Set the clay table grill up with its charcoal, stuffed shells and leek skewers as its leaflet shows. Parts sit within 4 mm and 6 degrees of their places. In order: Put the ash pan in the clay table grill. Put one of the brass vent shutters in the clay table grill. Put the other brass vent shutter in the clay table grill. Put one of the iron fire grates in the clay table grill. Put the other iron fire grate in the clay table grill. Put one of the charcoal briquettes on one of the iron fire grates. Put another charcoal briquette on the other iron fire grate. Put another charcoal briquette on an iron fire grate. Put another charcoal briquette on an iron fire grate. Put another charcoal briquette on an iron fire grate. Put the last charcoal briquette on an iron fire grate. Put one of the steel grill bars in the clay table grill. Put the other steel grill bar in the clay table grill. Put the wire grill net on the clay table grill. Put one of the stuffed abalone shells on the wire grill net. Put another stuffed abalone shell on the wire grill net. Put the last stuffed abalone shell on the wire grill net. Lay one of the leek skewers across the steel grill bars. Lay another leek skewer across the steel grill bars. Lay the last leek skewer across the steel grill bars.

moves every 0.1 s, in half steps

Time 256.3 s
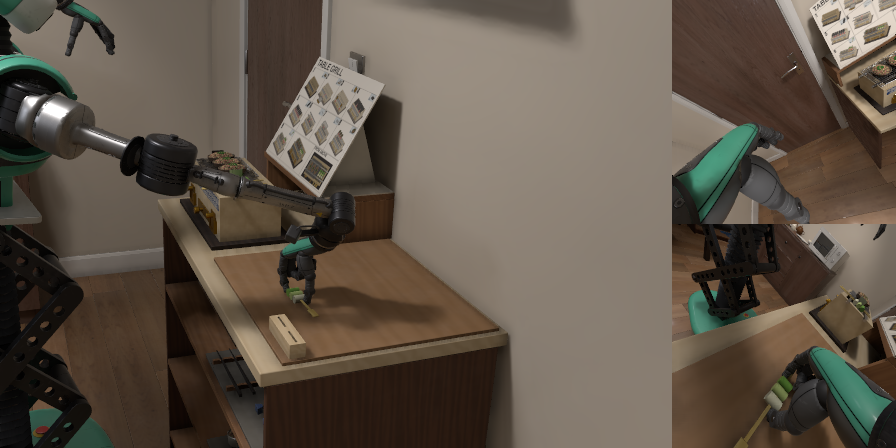C520 R486667617499600499432500574031t515514624i515578625m506544571r490540564l479539558e428596595 L333581810500600500415500447096t515512623i521394624m504394625r487393622l472396602e248568757

R499482503500502500500m500500497r500500497l501500497
R493462516500512500500m500500497r500500497
R487444533500522500500m500500497r500500497l501501498
R476434559500538500500m500500497r500500497l500500498e468462416
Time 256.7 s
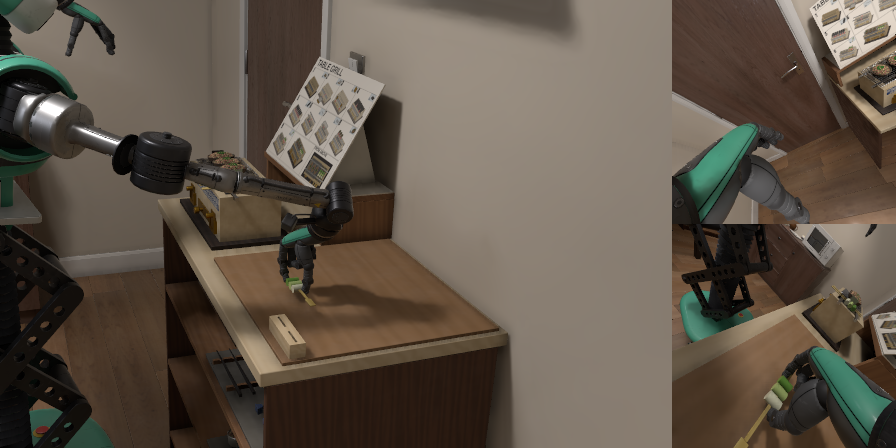C520 R485661620499600498438501578031t515514624i515578625m506544568r490540560l479539555e426593587 L333581810500600500415500447096t515512623i521394624m504394625r487393622l472396602e248568757

R466432582502550499500
R458438601503558501500m500500497r500501498l500500498
R455444608503560501500
R455452613503562501500
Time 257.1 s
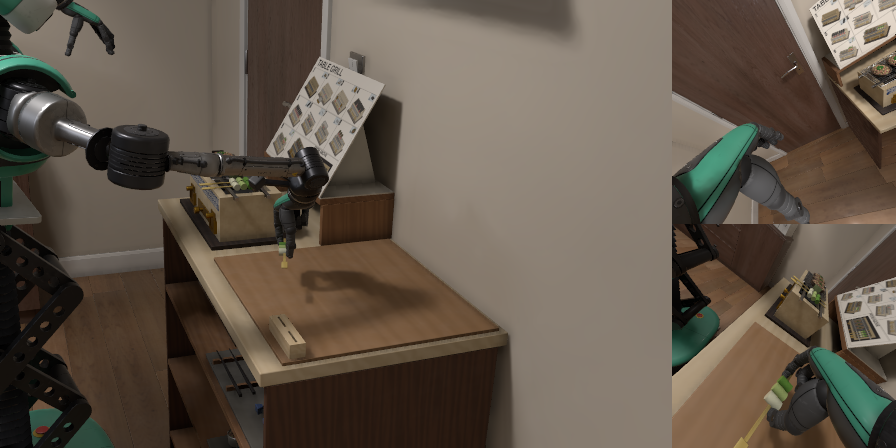C520 R478649639499600498470501595031t515514624i515578625m506544564r490541558l479540552e420587574 L333581810500600500415500447096t515512623i521394624m504394625r487393622l472396602e248568757

R454458616503562501500m500501498r499501499l500501499
R454462617503562501500
R454464617502560499500e507482508
R453466618502560499500r500501499l500501499e518482523
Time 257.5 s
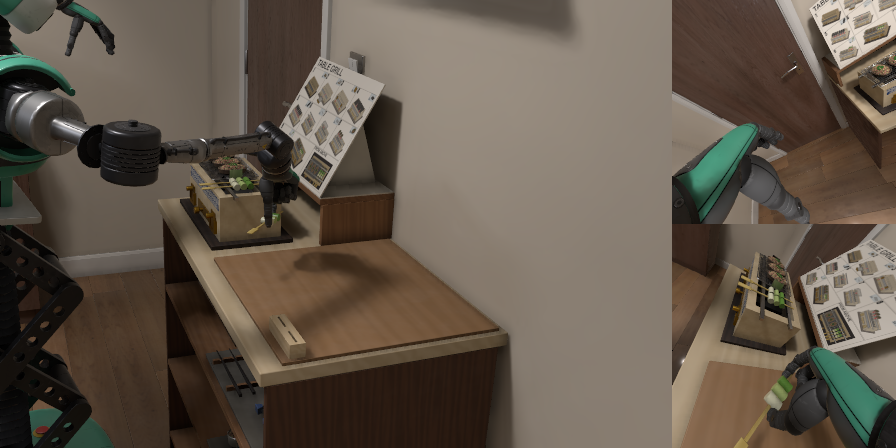C520 R469641661498600499512502599031t515514624i515578625m506545562r490541557l478541552e419584571 L333581810500600500415500447096t515512623i521394624m504394625r487393622l472396602e248568757

R453468620502560499500e526490537
R453472618502562499500e533498556
R453474618502562499500e540494572
R454478616502560499500
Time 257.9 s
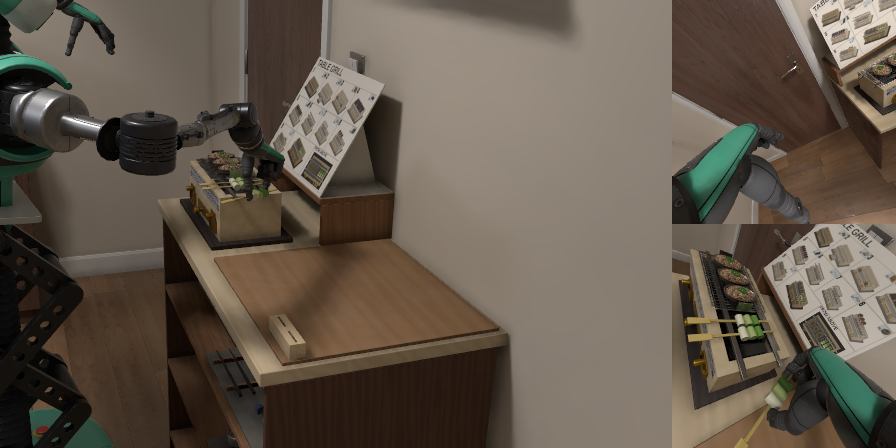C520 R461636682499600500546501589031t515514624i515578625m506545562r490542556l478541551e425583582 L333580810500600500415500447096t515512623i521394624m504394625r487393622l472396602e248568757

R459484607500554500500
R469488584500542500500
R479494556500530500500
R489498526
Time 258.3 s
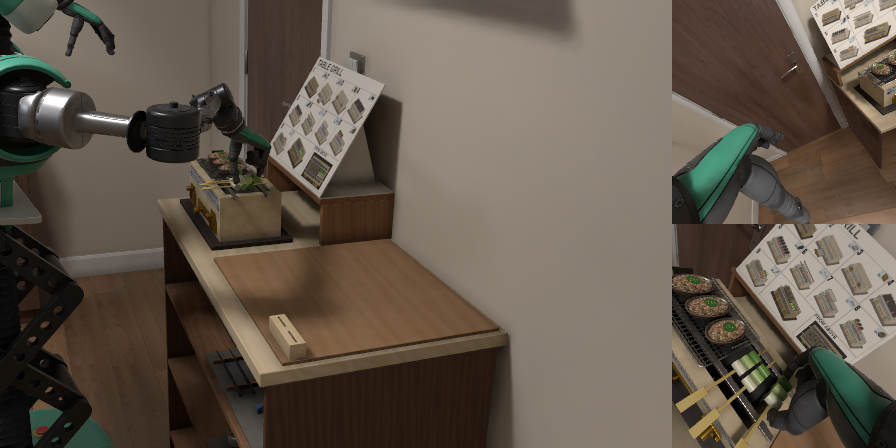C520 R453633702499600500574501567031t515514624i515578625m506545562r490542556l478541551e431583599 L333581810500600500415500447096t515512623i521394624m504394625r487393622l472396602e248568757

R495498509501506497500
hold
R499500498500500500500
hold
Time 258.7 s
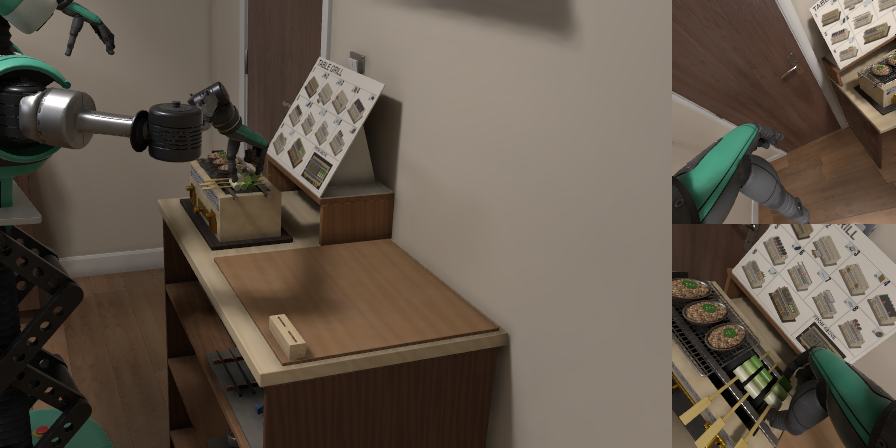C520 R452633703500600501576500565031t515514624i515578625m506545562r490542556l478541551e431583600 L333580810500600500415500447096t515512623i521394624m504394625r487393622l472396602e248568757

hold
R500506500500502500500
R502512499498502501500
R501520502497504499500
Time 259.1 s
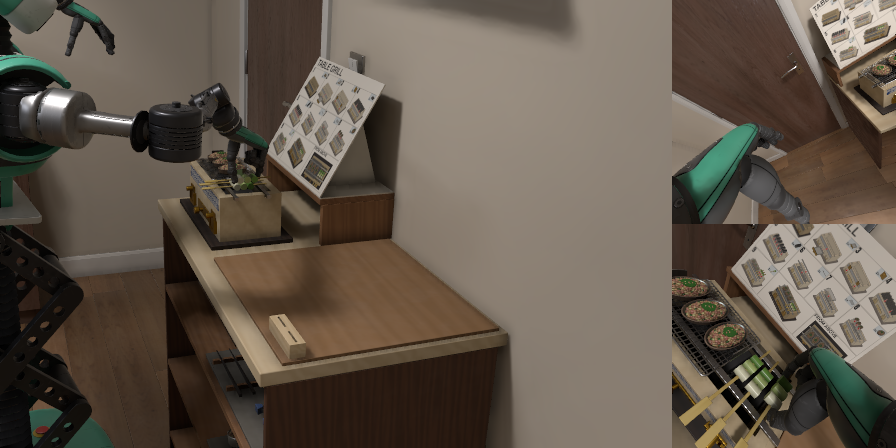C520 R452634703499600500577501564031t515514624i515578625m506545562r490542556l478541551e431583600 L333581810500600500415500447096t515512623i521394624m504394625r487393622l472396602e248568757

R501522502
R498522501
R502516499
R499512498
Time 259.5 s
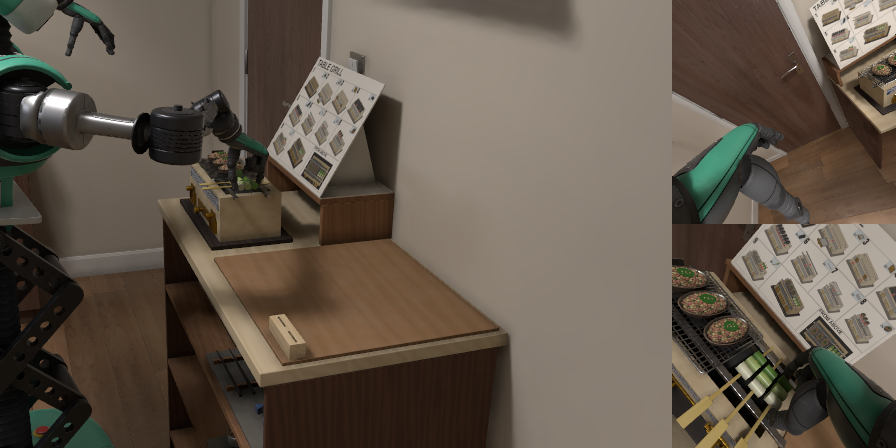C520 R452638703500600499577501563031t515514624i515578625m506545562r490542556l478541551e431585601 L333581810500600500415500447096t515512623i521394624m504394625r487393622l472396602e248568757

R500508500
hold
hold
hold
R500500500
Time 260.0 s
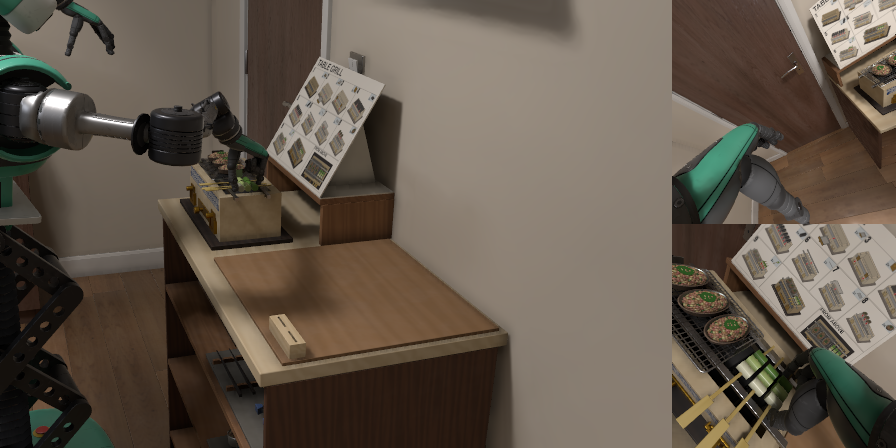C520 R452638703499600499577501563031t515515624i515578625m506545562r490542556l478541551e431585601 L333581810500600500415500447096t515512623i521394624m504394625r487393622l472396602e248568757

hold
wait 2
Rt501507499i500492499r500501500
Rt500503500i500497500
Rt500499500i500501500r500499500
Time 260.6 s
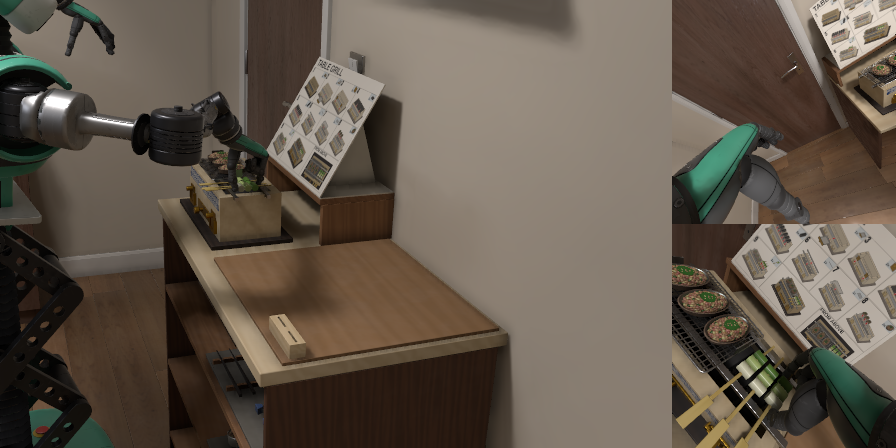C520 R452638703500600499577501563032t515514624i515578625m506545562r490543556l478541551e431585601 L333581810500600500415500447096t515512623i521394624m504394625r487393622l472396602e248568757

Rt500499500r500499500
Rt500498500i500502500
Rt500497500i500502500
hold
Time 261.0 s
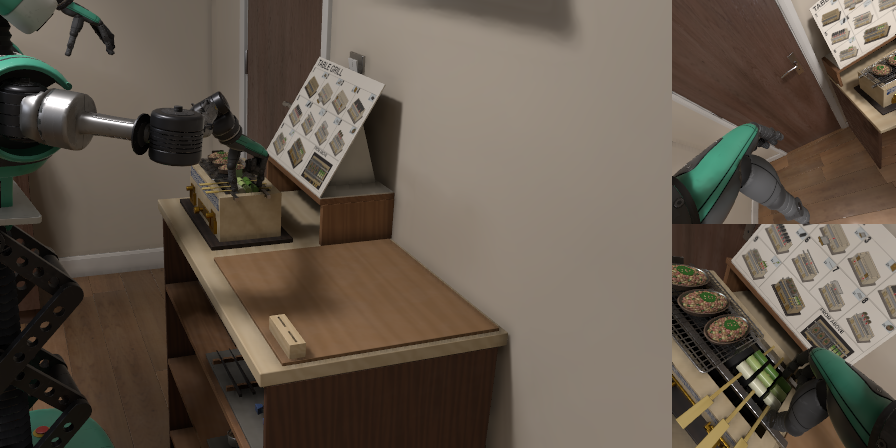C520 R452638703500600499577501563035t515512624i515580625m506545562r490542556l478541551e431585601 L333581810500600500415500447096t515512623i521394624m504394625r487393622l472396602e248568757

Rt500497500
hold
R500494500t500498500i500502500
R497486499
R487464494t501500500m500500502r500500501l500499501
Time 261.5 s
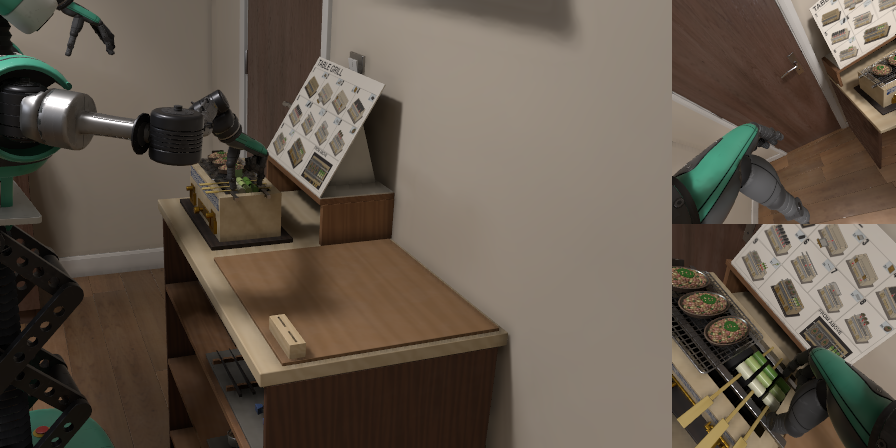C520 R452637703500600500577500563038t514510624i515582625m506545562r490542556l478541551e431585601 L333581810500600500415500447096t515512623i521394624m504394625r487393622l472396602e248568757

R474446489m500499506r500498503l501497503
R458428482t500501500m500498507r500499506l501498505
R445422477498500501500t500501500m500499507
R438420473m500500506r500500503l500500502
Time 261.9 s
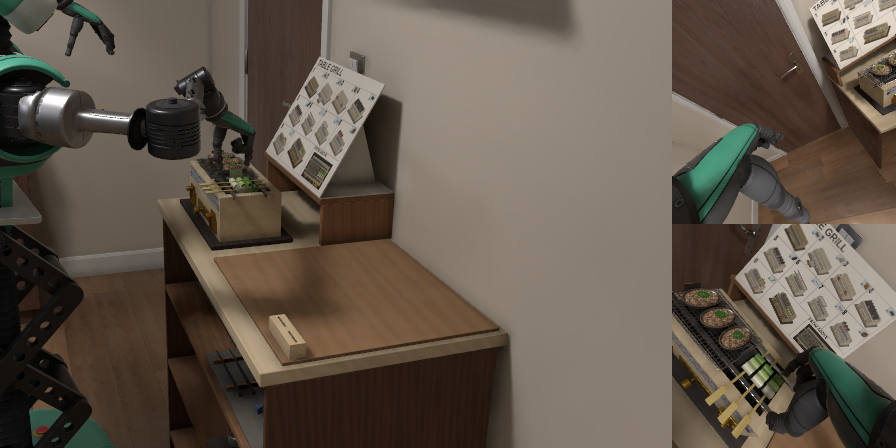C520 R445625700500600500577500563037t515511624i515582625m506543570r490540562l479539555e431581598 L333581810500600500415500447096t515512623i521394624m504394625r487393622l472396602e248568757

R438424475r500500502l500501503e496462484
R451440479r500500502e496470491
R464458486r500500502e499482496
R480480493r500500502l500500501e500492500
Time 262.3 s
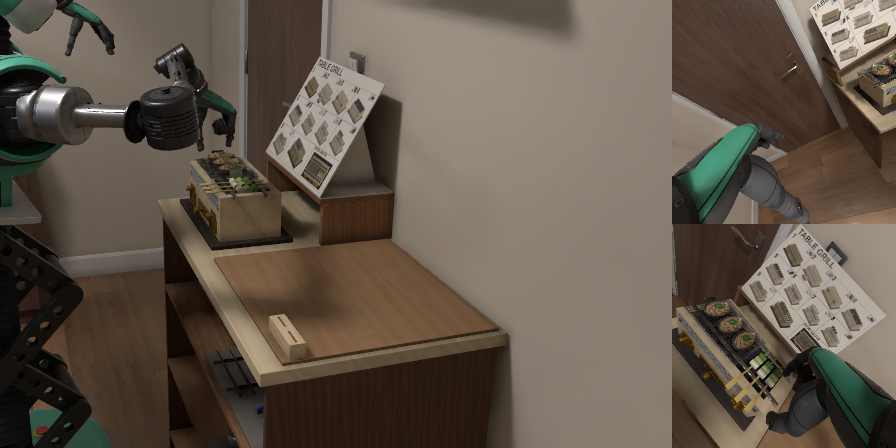C520 R434612695500600499577500563037t515511624i515582625m506543574r490540564l478540558e430575596 L333581810500600500415500447096t515512623i521394624m504394625r487393622l472396602e248568757

Rr500500502
R500498500l500499501
hold
R500498500
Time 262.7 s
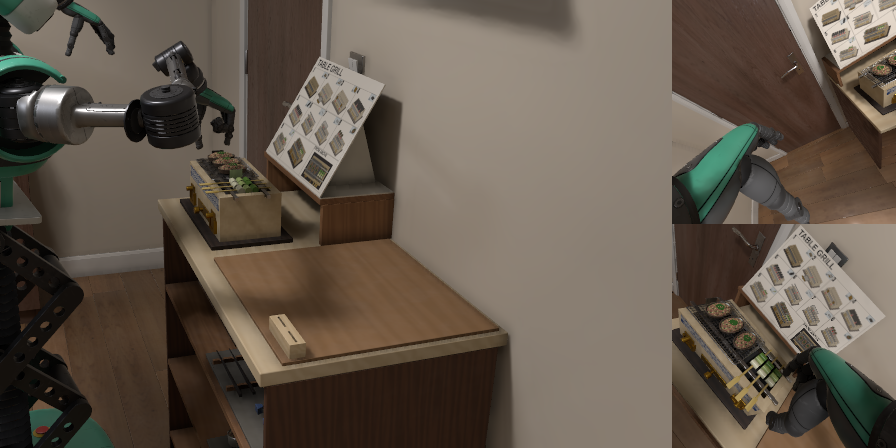C520 R434611695500600499577501563037t515511624i515582625m506543574r490540566l478539559e430575596 L333581810500600500415500447096t515512623i521394624m504394625r487393622l472396602e248568757

hold
hold
hold
hold
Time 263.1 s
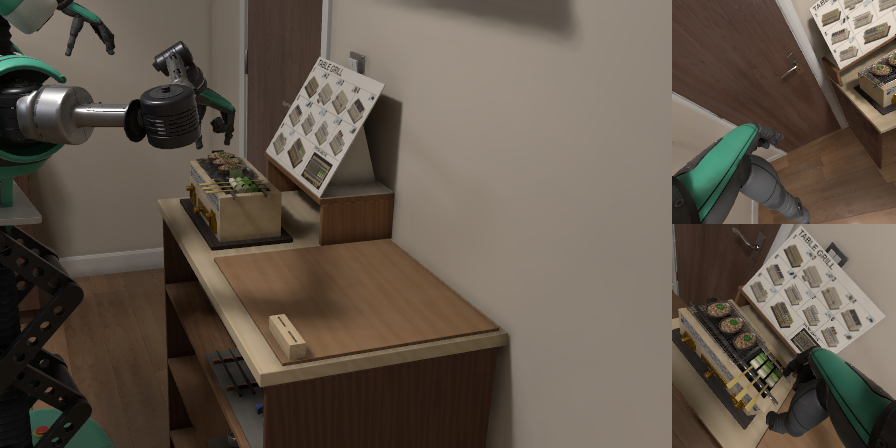C520 R434611695500600499577501563037t515511624i515582625m506543574r490540566l478539559e430575596 L333581810500600500415500447096t515512623i521394624m504394625r487393622l472396602e248568757

hold
hold
hold
hold
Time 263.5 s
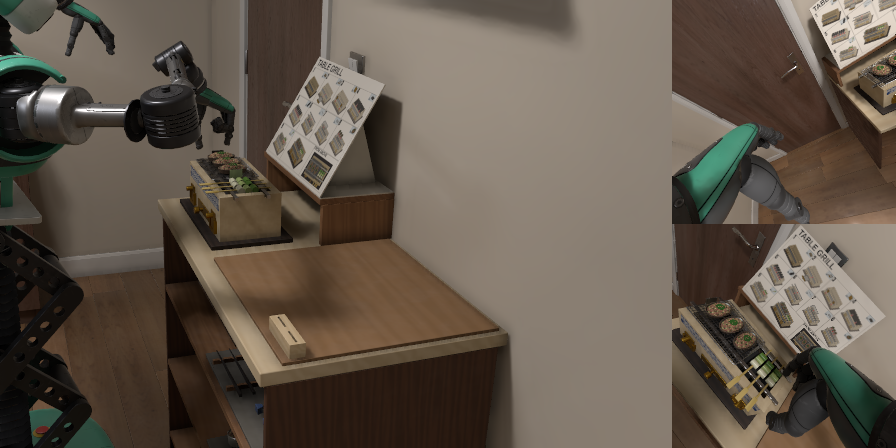C520 R434611695500600499577501563037t515511624i515582625m506543574r490540566l478539559e430575596 L333581810500600500415500447096t515512623i521394624m504394625r487393622l472396602e248568757

done
